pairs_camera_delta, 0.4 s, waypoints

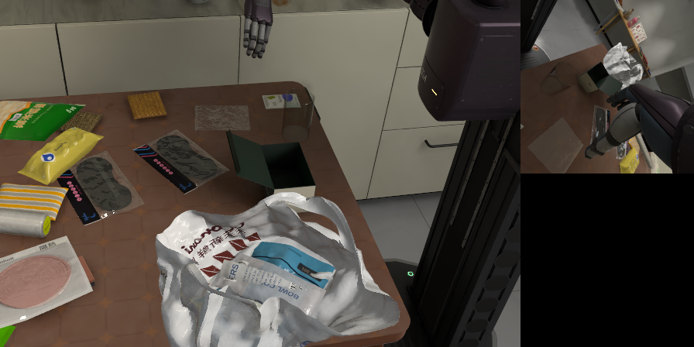R -14 -297 1449, -31 76 57, 24 65 -72, 80, tips 12 -7 104, 17 85 105, 4 85 105, -11 85 102, -23 85 87. Base. Camera 1720, 6 -75 -65

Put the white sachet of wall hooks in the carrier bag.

position x=+81 y=-15 z=+98 rotation rx=-0.7 ry=+0.3 rz=+2.2 grip=-1 thumb thumb_x=+0 thumb_y=+0 thumb_z=+0 index index_x=+0 index_y=+0 index_z=+0 middle middle_x=+0 middle_y=+0 middle_z=+0 ring ring_x=+0 ring_y=+0 ring_z=+0 little little_x=+0 little_y=+0 little_z=+0 | base forward=+0 left=+0 turn_left=+0.0
